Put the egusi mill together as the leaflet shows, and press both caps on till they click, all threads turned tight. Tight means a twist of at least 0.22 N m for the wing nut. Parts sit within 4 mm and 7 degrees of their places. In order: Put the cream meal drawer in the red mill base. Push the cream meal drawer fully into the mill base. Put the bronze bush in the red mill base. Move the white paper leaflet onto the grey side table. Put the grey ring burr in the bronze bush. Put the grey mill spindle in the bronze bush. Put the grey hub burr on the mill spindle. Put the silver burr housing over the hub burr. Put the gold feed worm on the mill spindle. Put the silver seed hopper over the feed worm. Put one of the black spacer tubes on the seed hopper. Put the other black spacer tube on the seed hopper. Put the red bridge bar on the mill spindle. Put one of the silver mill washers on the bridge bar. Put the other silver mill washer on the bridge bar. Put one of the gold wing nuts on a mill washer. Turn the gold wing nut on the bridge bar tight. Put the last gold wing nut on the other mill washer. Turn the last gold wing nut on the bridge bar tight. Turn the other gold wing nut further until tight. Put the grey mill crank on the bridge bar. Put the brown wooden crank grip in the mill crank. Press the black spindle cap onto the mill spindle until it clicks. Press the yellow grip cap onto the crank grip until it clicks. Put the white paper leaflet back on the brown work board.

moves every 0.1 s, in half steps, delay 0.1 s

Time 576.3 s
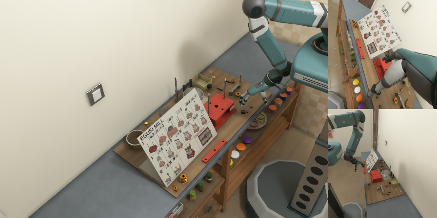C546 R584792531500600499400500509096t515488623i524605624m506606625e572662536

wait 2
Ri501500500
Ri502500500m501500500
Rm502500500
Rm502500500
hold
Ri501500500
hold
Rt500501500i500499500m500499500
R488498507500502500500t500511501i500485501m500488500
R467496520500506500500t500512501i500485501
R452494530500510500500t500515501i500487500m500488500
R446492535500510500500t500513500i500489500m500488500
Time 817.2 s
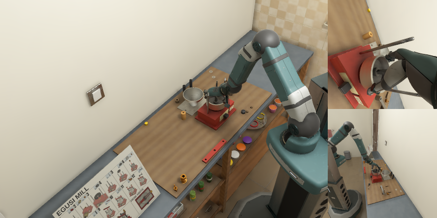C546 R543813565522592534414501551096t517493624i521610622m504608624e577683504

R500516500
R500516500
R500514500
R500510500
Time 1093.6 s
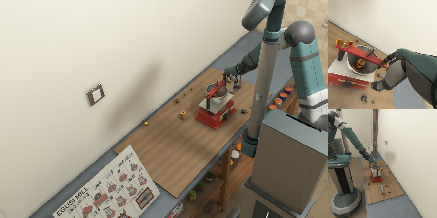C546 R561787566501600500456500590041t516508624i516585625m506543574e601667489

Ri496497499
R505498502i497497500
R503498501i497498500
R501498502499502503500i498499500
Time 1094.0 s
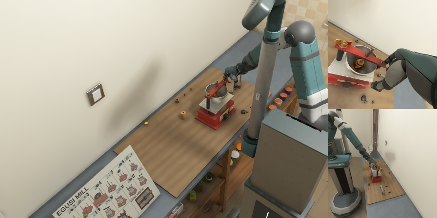C546 R560786566501600500456500590040t516508624i513583625m506543574e601667489

R499500503i499500500
R497500504i500501500
R493500503
R494500505500498500500i501502500
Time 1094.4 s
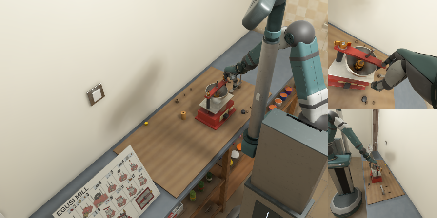C546 R559786567500600500457500590040t516508624i513583625m506543574e601668490

R494500505i502502500
R494500507
R494498507
R495498509
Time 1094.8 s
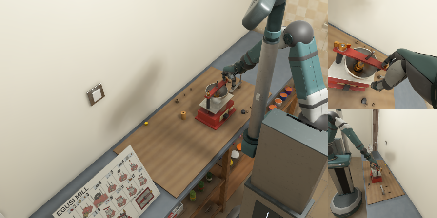C546 R558786568500600500456500590041t516508624i515585625m506543574e600668491

R495500509
R495500509
R497500508i500502500
R498500510i500503500
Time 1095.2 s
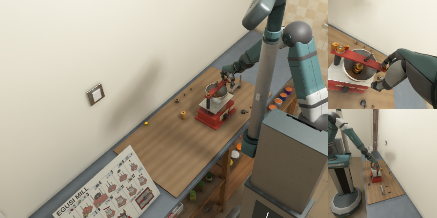C546 R557786570500600500456500590040t516508624i515583625m506543574e599669491

R500500509i500503500
R500500509i500503500
R502500508
R502500508500502500500
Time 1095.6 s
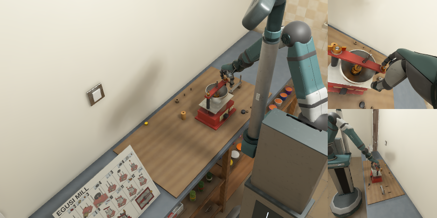C546 R557786571500600500456500590041t516508624i515586625m506543574e599670493

R502500508
R502500508
R504500509i500499500
R506500508500502500500t499500500
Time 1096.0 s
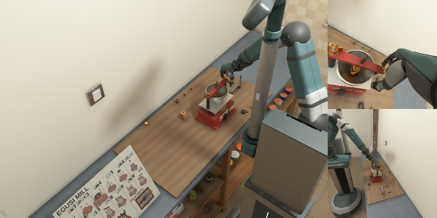C546 R557786573500600500457500590041t516508624i516585625m506543574e599670493

R506500508
R509500509i498501500
R511500510500502500500i497502500
R500500500
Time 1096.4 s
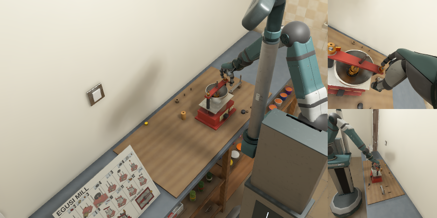C546 R557786574500600500457500591040t515508624i517583626m506543574e599670494

Ri496504499
R502500499500500500500
Ri498504499
Ri498503500
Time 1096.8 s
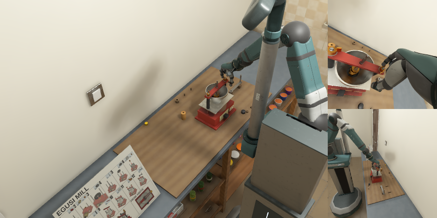C546 R557786573500600500457500590041t515508624i515585625m506543574e599670494

hold
R503500501
R502502499i499503500
R501502497i499503500
R500500496501500502500
R499498494i500502500
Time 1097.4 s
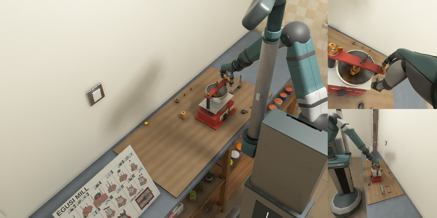C546 R556787572499600500457500590042t515508624i514587626m506543574e599670493

R500498496500500500500i500501500
Ri501499500
Ri501498500
Ri501498500
R501500502
R504500505
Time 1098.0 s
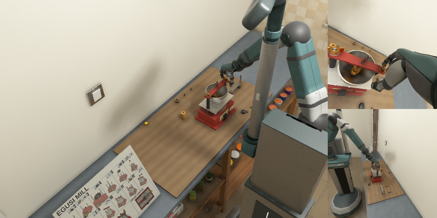C546 R556786572499600500457500590041t515508624i515586625m506543574e599670493

R508502507499500498500i500499500
R508502507
R506500508500502500500
R508500507
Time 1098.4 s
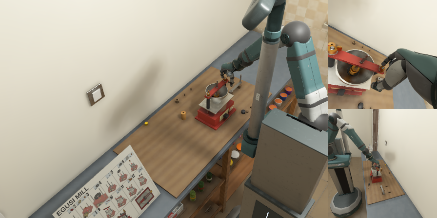C546 R557787573500600500457500590041t515508624i516585626m506543574e599670494

R502500499500500500500
hold
Ri498502499
hold
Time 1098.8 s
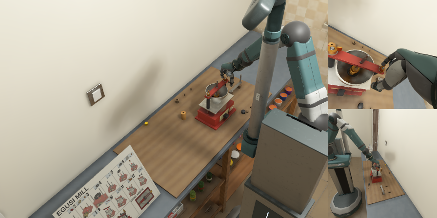C546 R557787573500600500457500590041t515508624i515585625m506543574e599670494

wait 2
R506502504500502500500
R508504507i498501500
R511504508
R511504508500504500500
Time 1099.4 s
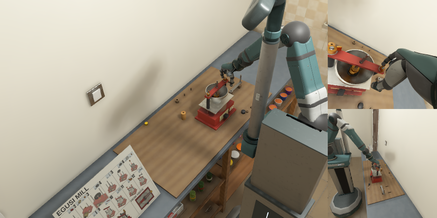C546 R557787573500600500457500590040t515508624i516584625m506543574e599670494

Ri497502500
hold
Ri496504500
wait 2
R513504509i496505500
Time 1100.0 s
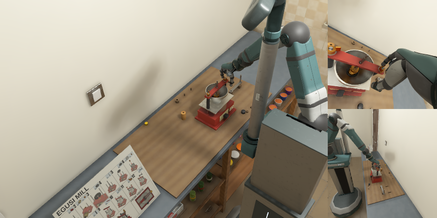C546 R557787573500600500457500591040t515508624i516583625m506543574e599670494

R516504510
R517504512498504501500i495506500
R518504514
Ri494507499
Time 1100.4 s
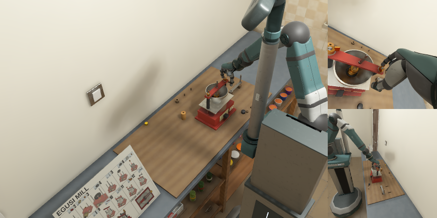C546 R557787574500600500458500591039t515508624i517583626m506543574e599671494

hold
R518504509i494508498
Ri493509498
hold
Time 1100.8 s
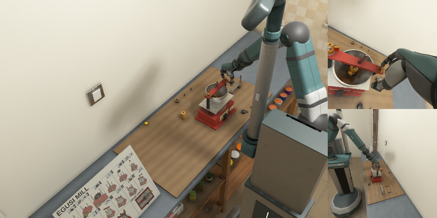C546 R557787574500600500458500591040t515508624i516583626m506543574e599671494

Ri493509498
R516502510498504501500
R519502513
R520502515
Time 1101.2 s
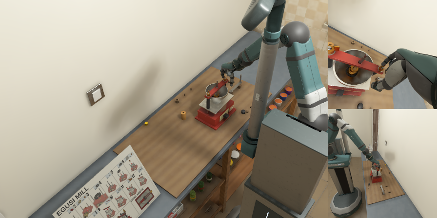C546 R558787574500600500458500591040t515508624i515585625m506543574e599671494

R520502515500504500500i493509499
R520502515
hold
Ri498499500
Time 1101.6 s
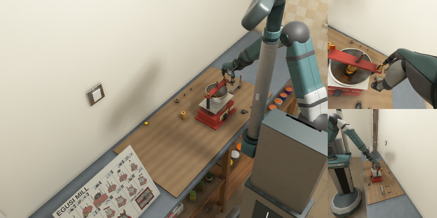C546 R560787576500600500459500591045t515508624i511593625m506543574e600671495

Ri502494500
Ri503493501
R502500499i503494500
hold
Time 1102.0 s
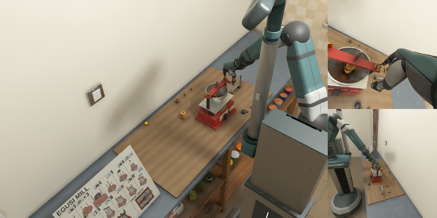C546 R560787576500600500460500592042t515508624i514587625m506543574e600671495

Ri501498500
hold
R502500499i501498501
R504500500i501497501
R508500498500502500500i501497500
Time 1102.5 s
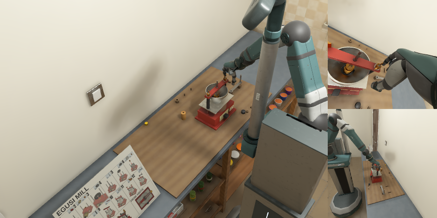C546 R561787576500600500460500592041t515508624i515586626m506543574e600671495

R508500498i501497500
R506498499i501499500
Ri500501500
hold
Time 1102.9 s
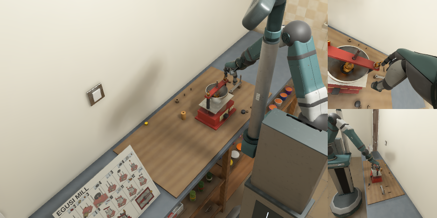C546 R562787576500600500461500592040t515508624i516585625m506543574e600671495

hold
R503500496
R505500496
R506500495
R506500495500502500500
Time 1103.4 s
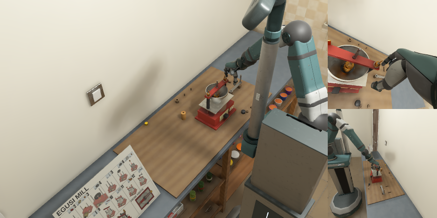C546 R563787575500600500461500592041t515508624i515585625m506543574e601670495

hold
R501500497
hold
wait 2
R500484500500500500500
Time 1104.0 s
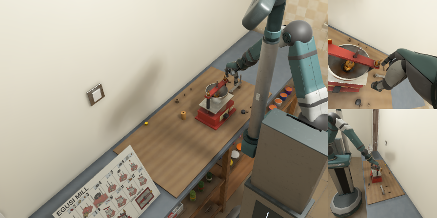C546 R563787575500600500462500592041t515508624i515585625m506543574e601670494

R496472500
R484474499500496500500
R471488496500494500500
R468502497500494500500
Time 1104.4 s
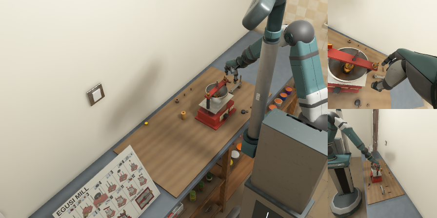C546 R560783575500600500459500591041t515508624i515585625m506543574e601669492

R472510498500494500500
R486518498
R495522498
R500516500
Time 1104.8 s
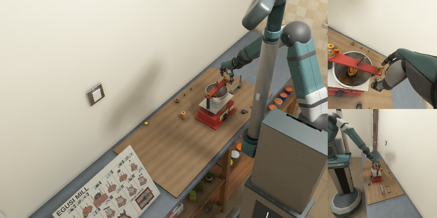C546 R556785574500600500457500590041t515508624i515585625m506543574e599671494

R500508500
hold
hold
hold
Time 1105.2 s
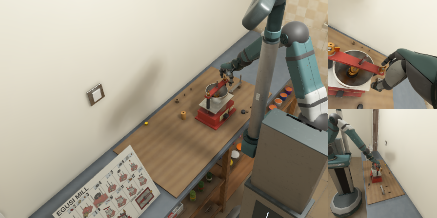C546 R556787574500600500457500590041t515508624i515585625m506543574e598671495

R504498500
R506498499
R506498499500502500500
R506500499
R507500501
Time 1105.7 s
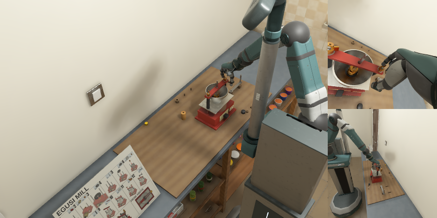C546 R558787574500600500458500591041t515508624i516585625m506543574e599671494

hold
R504500500i499500500
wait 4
R504500505500502500500i498499500
R507500506
R510500506
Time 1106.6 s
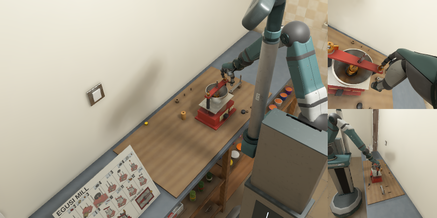C546 R558787575500600500458500591041t515508624i516585626m506543574e599671495

R511500506500502500500
hold
hold
hold
Ri496501499
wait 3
R513500505
R514500507500504500500i496501499
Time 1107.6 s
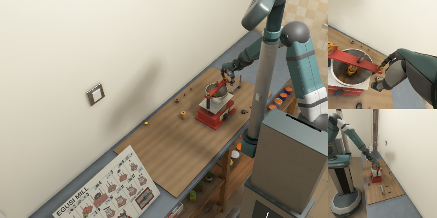C546 R558787575501600500458500591041t515508624i516585625m506543574e599671495

R517500508
R519500509
R519500509501504502500i495501500
R517500508
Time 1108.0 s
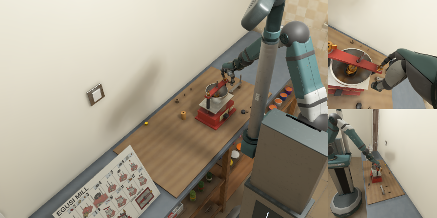C546 R558787575501600500458500591041t515508624i516585625m506543574e599671495

hold
R517500508498504501500
hold
Ri494501499
hold
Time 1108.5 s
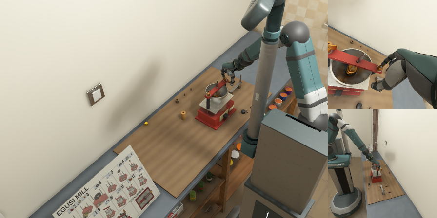C546 R558787575500600500459500591041t515508624i516585626m506543574e599671495

hold
hold
R519500507
R520500506
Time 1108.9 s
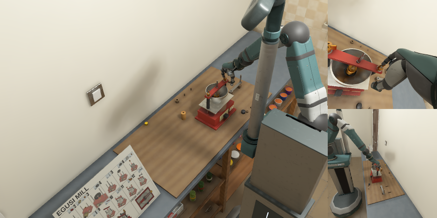C546 R558787575500600500459500591041t515508624i515585625m506543574e599671495

R523500507
hold
Ri494500500
R519500509i494499500
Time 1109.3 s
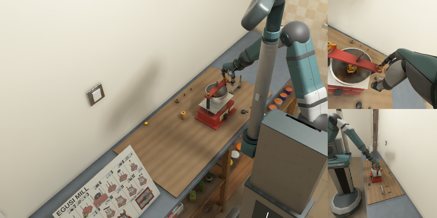C546 R559787575500600500459500591041t515508624i515586626m506543574e600671495

hold
Ri494499499
Ri494499499
hold
Ri494499499
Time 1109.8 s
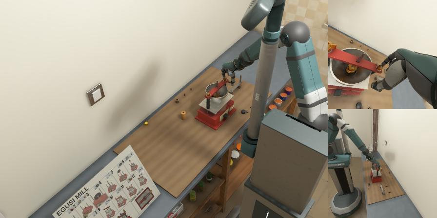C546 R559787575501600500459500591041t515508624i515586626m506543574e600671495

hold
hold
R523500507499506503500
hold
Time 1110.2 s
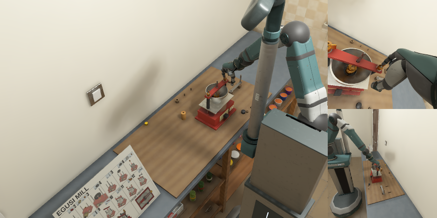C546 R559787575500600500459500591041t515508624i515586625m506543574e600671495

R523500507i495498499
R523500507500504500500
hold
hold
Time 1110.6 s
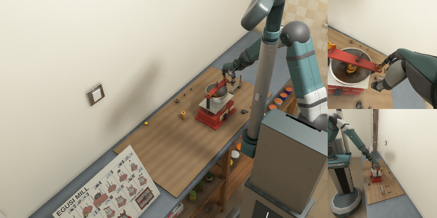C546 R559787575500600500459500591041t515508624i515586625m506543574e600671494

hold
Ri495497499
hold
Ri495496499
hold
Ri495496500
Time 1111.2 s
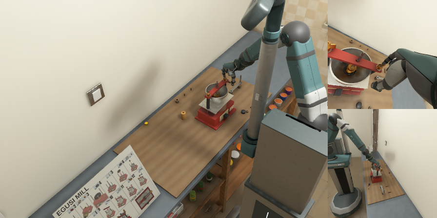C546 R559787575500600500459500591041t515508624i515586625m506543574e600671494

hold
R522500505
R521500503
R521500501
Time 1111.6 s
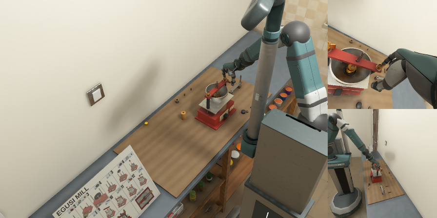C546 R559787575500600500459500591042t515508624i515586625m506543574e600670494

Ri495495499
hold
Ri496493499
Ri496493500
R521500503i496493500
hold
Ri496492499
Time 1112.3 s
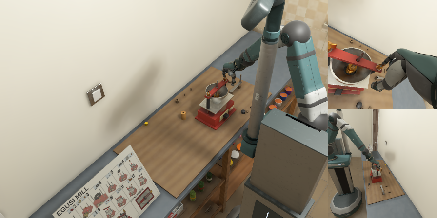C546 R559787575500600500459500591042t515508624i515587625m506543574e600670494

hold
Ri496491499
hold
R521500501
R522500501i496491500
R522500499i497490500
R523502498
Ri497488500
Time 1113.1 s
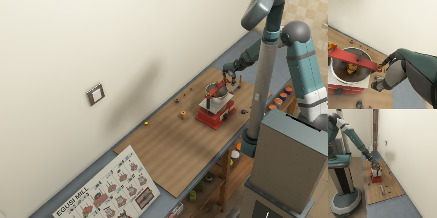C546 R560787574500600500459500591042t515508624i515588625m506543574e600670494

hold
Ri497487499
Ri497486499
hold
Ri497485499
hold
Ri497485499
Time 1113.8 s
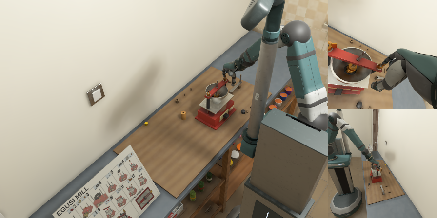C546 R560787574500600501459499591042t515508624i515588625m506543574e600670494

Ri497484499
hold
R523500498
R525502497i497483499
R525502497
